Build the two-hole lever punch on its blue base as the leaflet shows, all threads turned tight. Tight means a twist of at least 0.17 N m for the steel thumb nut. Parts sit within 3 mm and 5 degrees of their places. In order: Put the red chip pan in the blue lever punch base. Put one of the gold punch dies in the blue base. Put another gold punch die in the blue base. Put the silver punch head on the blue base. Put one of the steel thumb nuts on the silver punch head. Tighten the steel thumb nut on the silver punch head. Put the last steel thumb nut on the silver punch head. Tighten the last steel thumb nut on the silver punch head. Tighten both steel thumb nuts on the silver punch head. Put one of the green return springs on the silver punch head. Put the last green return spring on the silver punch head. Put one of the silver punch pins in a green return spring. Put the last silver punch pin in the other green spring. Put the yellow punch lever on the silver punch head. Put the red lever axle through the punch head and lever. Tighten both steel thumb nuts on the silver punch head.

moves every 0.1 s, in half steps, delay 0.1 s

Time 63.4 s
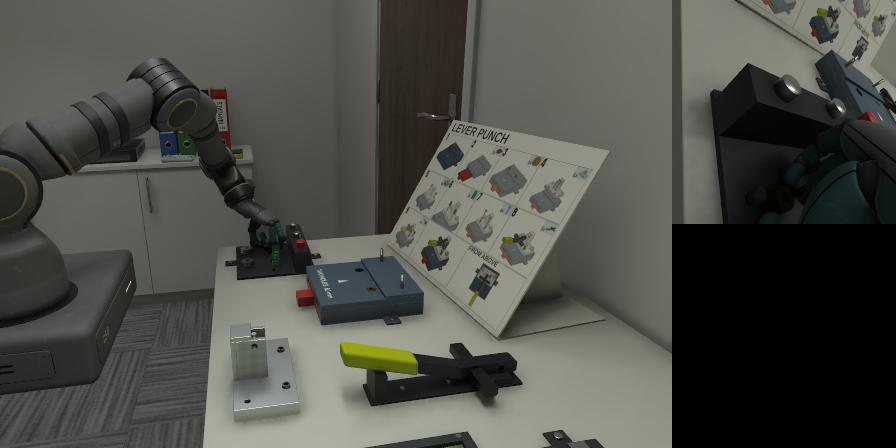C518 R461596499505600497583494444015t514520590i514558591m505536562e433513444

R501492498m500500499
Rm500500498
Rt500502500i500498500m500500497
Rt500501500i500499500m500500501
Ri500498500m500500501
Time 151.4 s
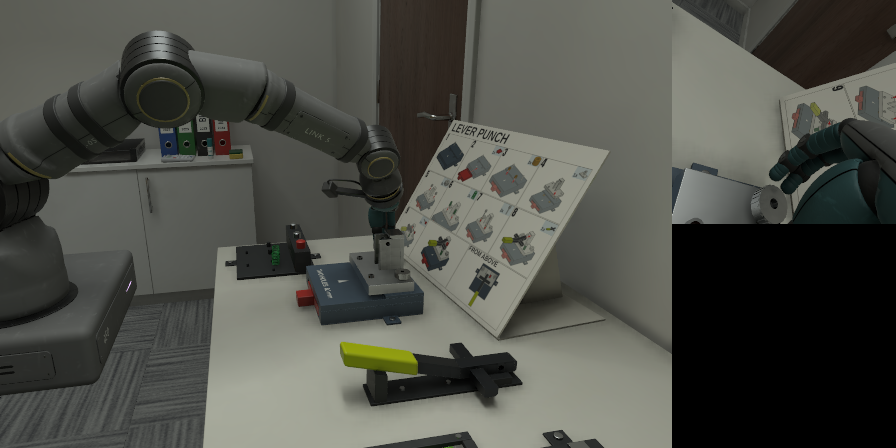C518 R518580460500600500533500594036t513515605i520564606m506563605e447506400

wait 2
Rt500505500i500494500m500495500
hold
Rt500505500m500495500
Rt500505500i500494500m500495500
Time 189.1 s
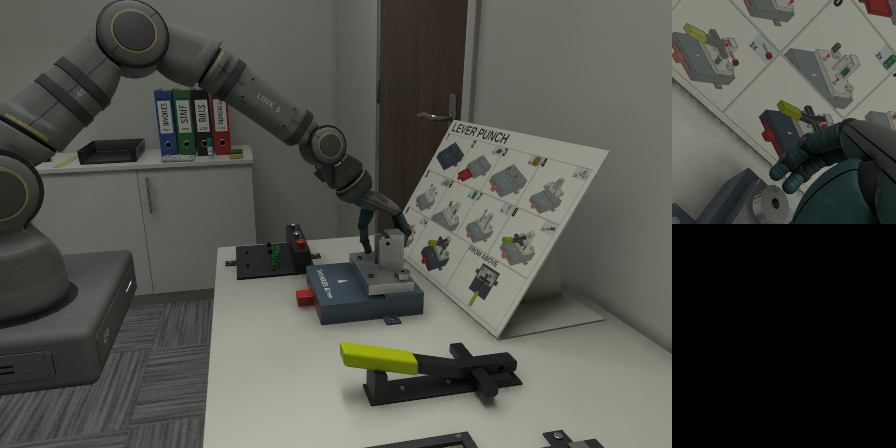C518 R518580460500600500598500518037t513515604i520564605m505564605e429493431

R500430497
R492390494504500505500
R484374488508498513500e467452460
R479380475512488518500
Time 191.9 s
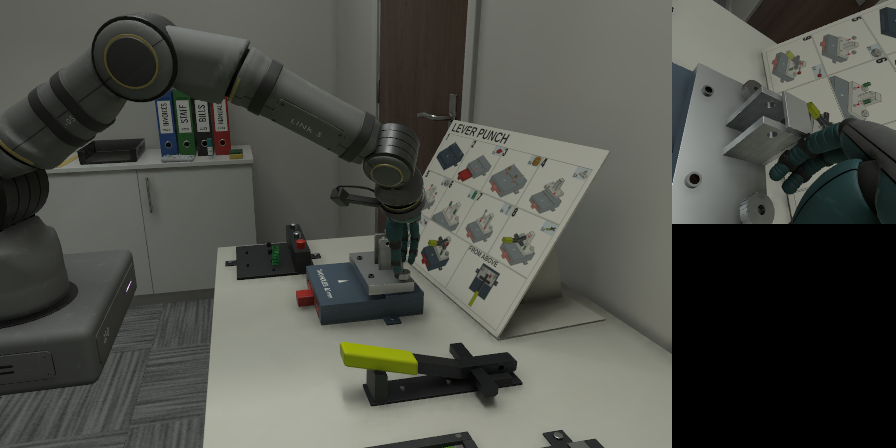C518 R523577432500600500541500591036t513515604i520564605m505564605e443499398

Ri500499500
R500502500
R502510501498498499500
R502516501
R502522501i500501500
R502518501
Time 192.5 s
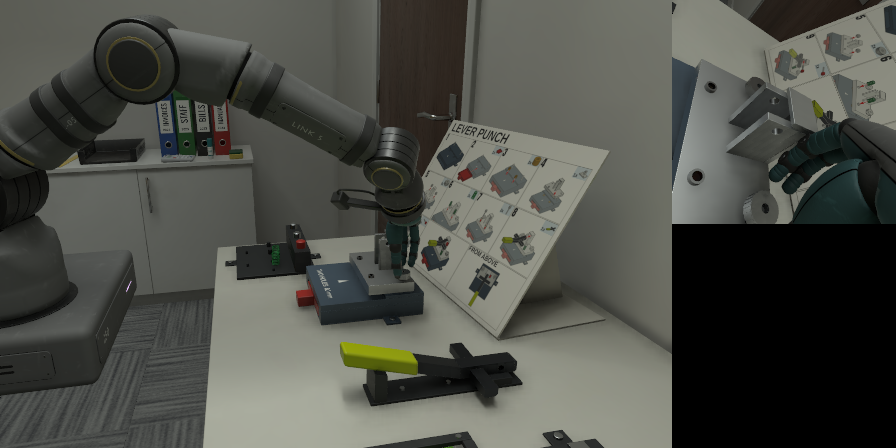C518 R523578432501600500541500591036t513515604i520563605m505564605e444500398

R500512500i501501500
Ri501501500
hold
hold
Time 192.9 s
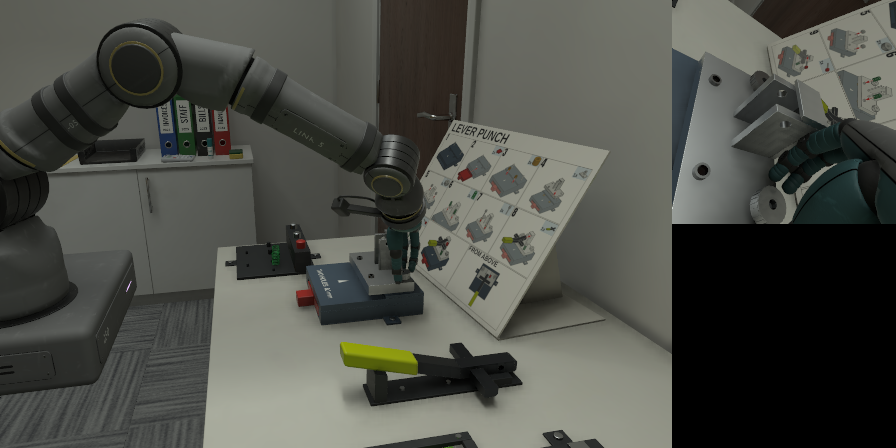C518 R523580432501600500541500591036t513515604i520563605m505564605e444501398

Rt500502500i500498500m500498500
Rt500505500i500495500m500496500
hold
Rt500504500i500495500m500496500
Rt500504500i500495500m500496500
Rt500504500i500495500m500496500
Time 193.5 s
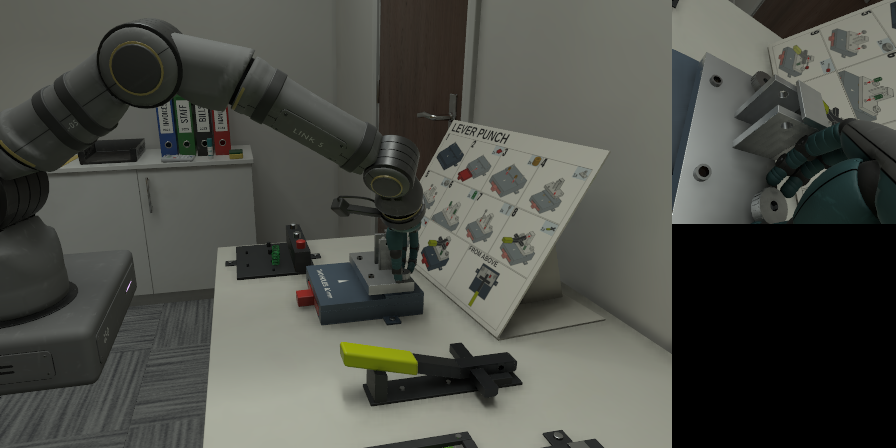C518 R523580432501600500541500591027t513519604i520558605m505560605e444501398

Rt500504500i500495500m500496500
Rt500504500i500495500m500496500
Rt500499500i500499500m500496500
Rm500496501
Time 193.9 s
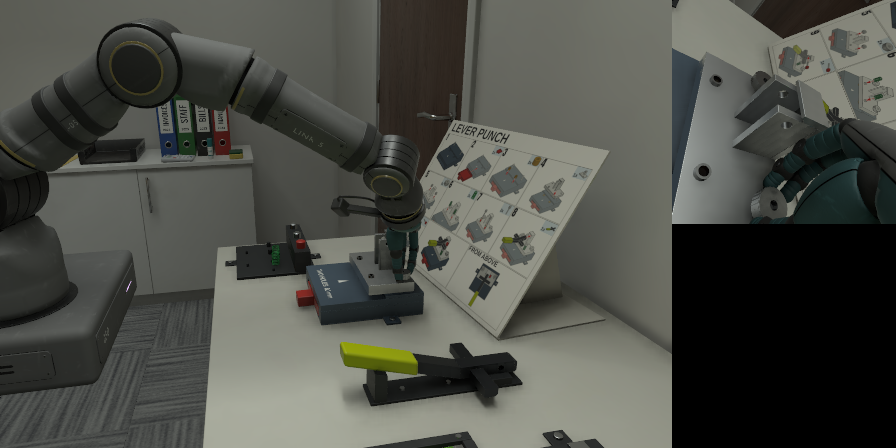C518 R523580432501600500541500591019t513522605i520553606m505555605e444501398

Rm500496501
Rt500507499i499495499m500499499
Rt501516496i499491498m500495497
Rt501516496
R500500500499504502500t501517495i498491497m500494497
R500500500500524500500t502517495i498491497m500493497
R500500500500546500500
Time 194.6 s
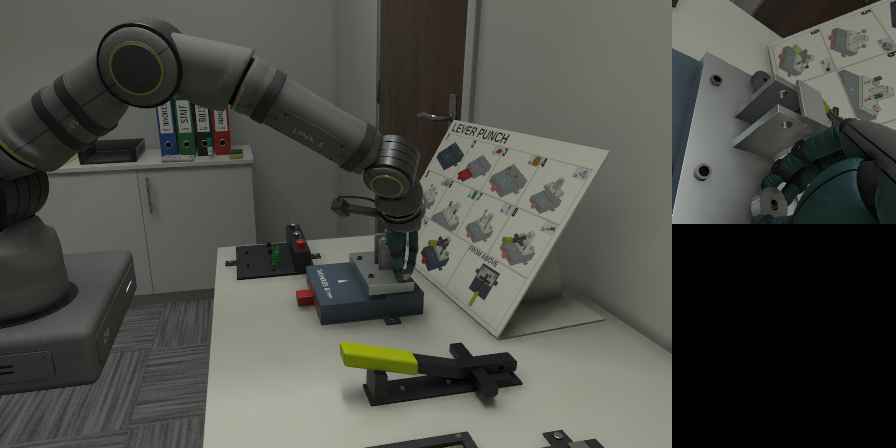C518 R523580432500600499541500591016t512524604i520552606m505552605e444501398

R501498498500564500500
R501498498500570500500
R501498498500554500500
Rt506518494i498491496
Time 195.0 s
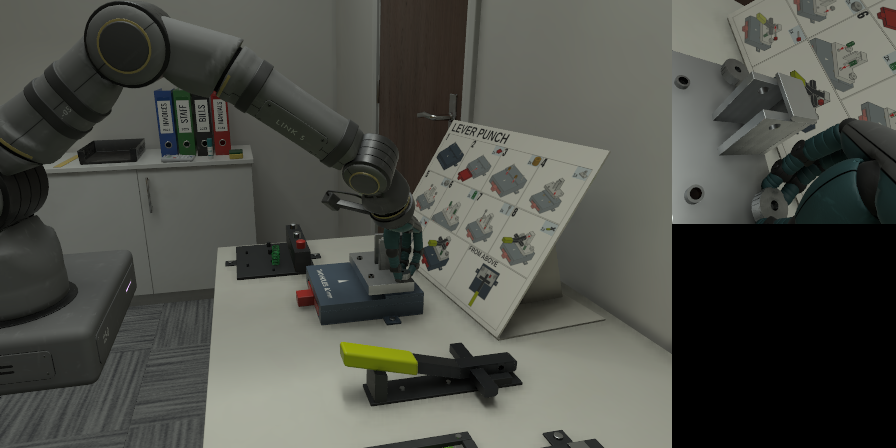C518 R523580432500600500568500574015t509524604i521551605m505552605e441496401

Rt508521493i498490496m499492496
Rt509523492i498489496m499490496
Rt510524491i497488496
hold
R500498500500512500500t511524491i497488495
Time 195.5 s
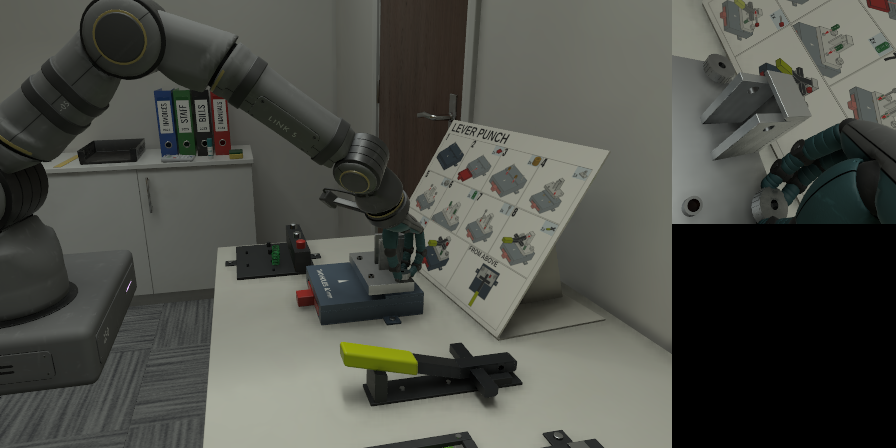C518 R523580432500600500574500567014t508525604i521551605m505552605e439494402

R500500500500536500500
R500500500500544500500
R500500500500536500500
Rt512524490
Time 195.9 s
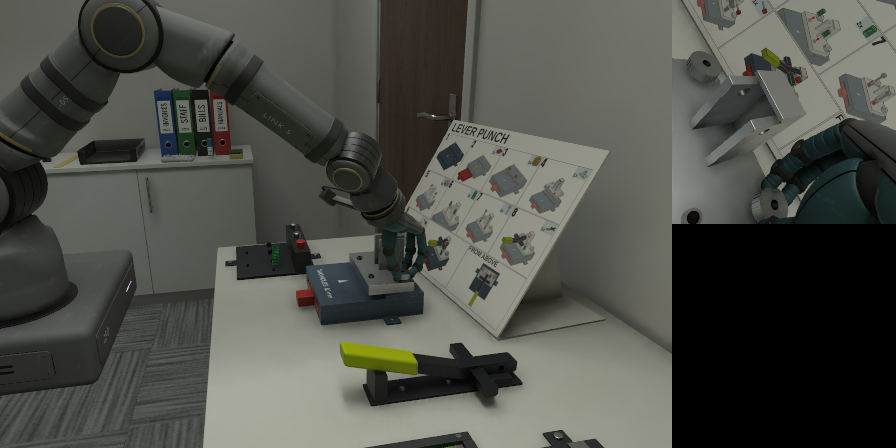C518 R523580432500600500583500555014t508525604i521551605m505553605e438492405

hold
R500498500500504500500t514524490i497488495
hold
hold
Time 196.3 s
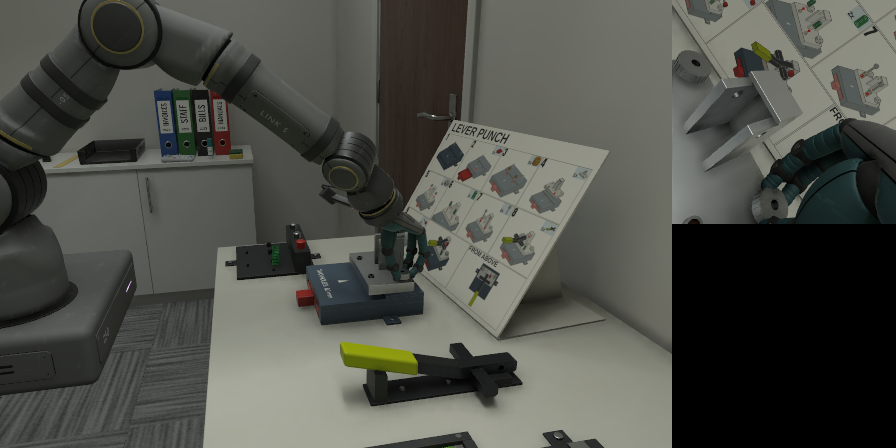C518 R523580432500600500586500551014t508525604i521551605m505553605e437492407

R500500500500524500500t515524490i497487495
R500500500500544500500
R500498500500544500500
R499498502500530500500
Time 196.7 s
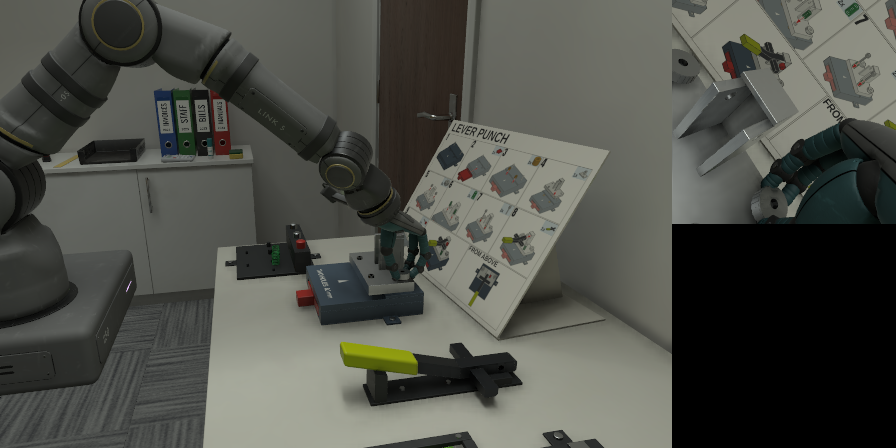C518 R523580432500600500592500540015t509525604i521551605m505553605e436491409

R501498498
Rt505523491m500489495
Rt496515495i497488495m500486494
Rt492506498i498491496m500489495
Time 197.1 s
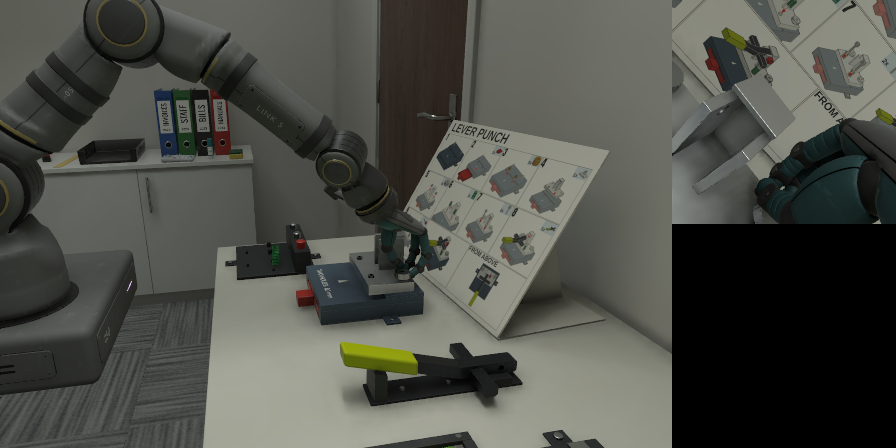C518 R524580433500600500595500531000t524542598i520547604m505551604e434491414

Rt492503500i499493498m500492497
Rt491491503i500503500m500500499
Rt491478506i501513502m500510501
Rt491473506i501514501m501513500
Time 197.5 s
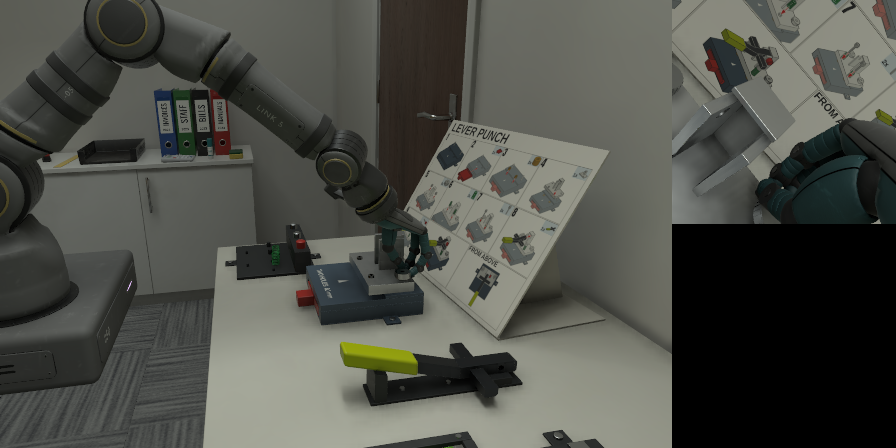C518 R524580433500600500595500531000t523542599i520547604m505551605e434491414

Rt489469506i500514501m501513501
Rt487470503i500508500m500506500
Rt487477500m500502500
Rt497497500
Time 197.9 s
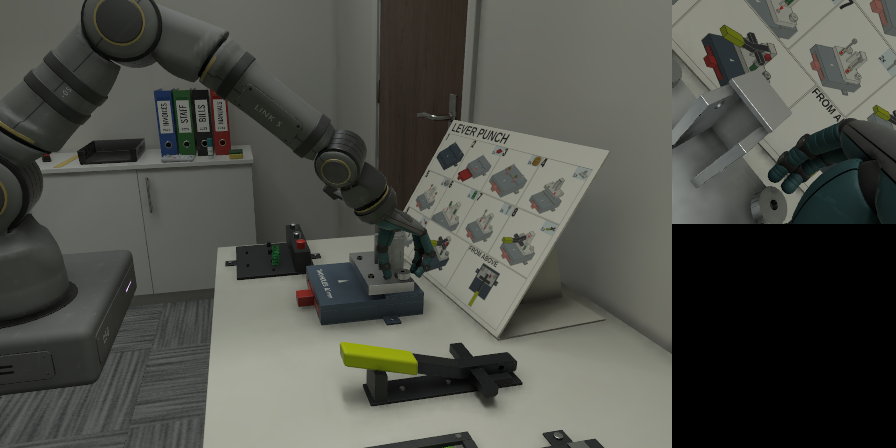C518 R523580432500600500595500531040t512511604i520563605m505564605e434490414

Rt501506500
Rt504509500
hold
hold
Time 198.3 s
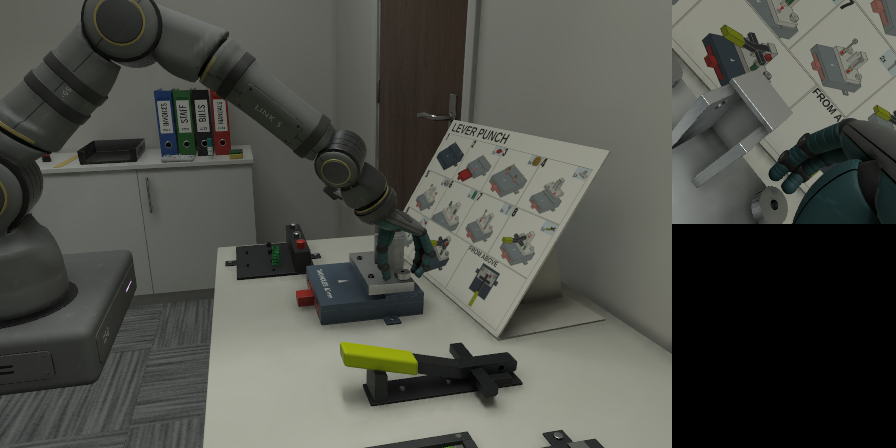C518 R523580432500600500595500531038t512513604i520563605m505564605e434490414

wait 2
R500502500500468500500
R500500500500436500500e526514435
R501500498500408500500
R502496497501402498500
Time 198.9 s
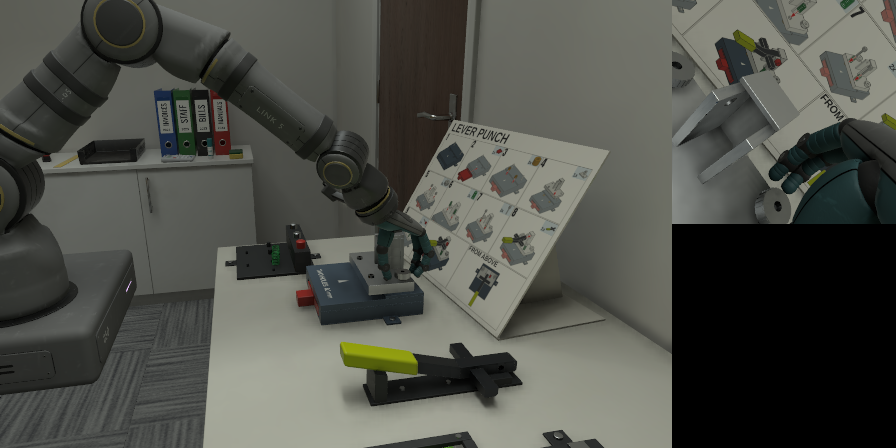C518 R523581432500600499591501542037t513514604i520563605m505564605e436491410

R501496498503426500500
hold
hold
hold
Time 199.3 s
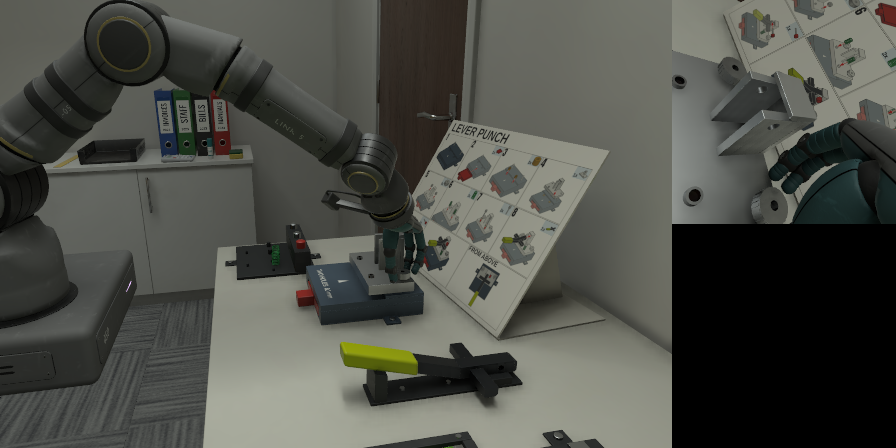C518 R523580432500600499566501575037t513514604i520563605m505564605e441496401

hold
R501500498500500500500
hold
Rt500504500i500495500m500495500
hold
Ri500495500m500495500
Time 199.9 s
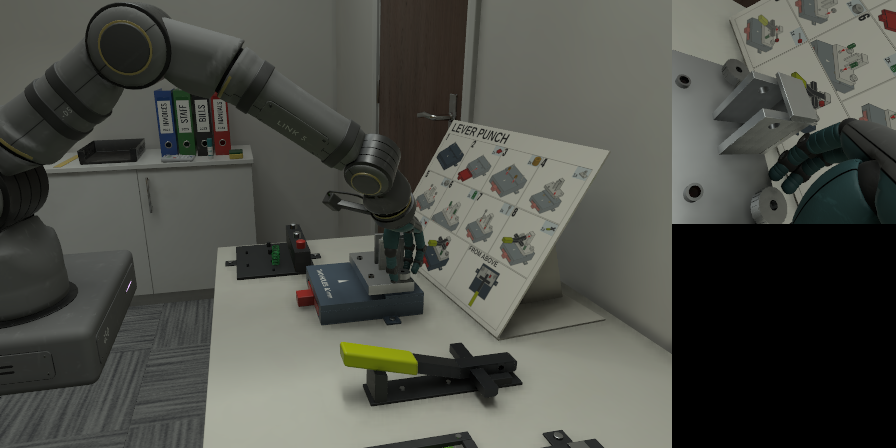C518 R523580432500600500563500578036t513515604i520563605m505563605e441496401

Rt500503500i500495500m500495500
Rt500503500i500495500m500495500
Rt500503500i500495500m500495500
Rt500503500i500495500m500495500
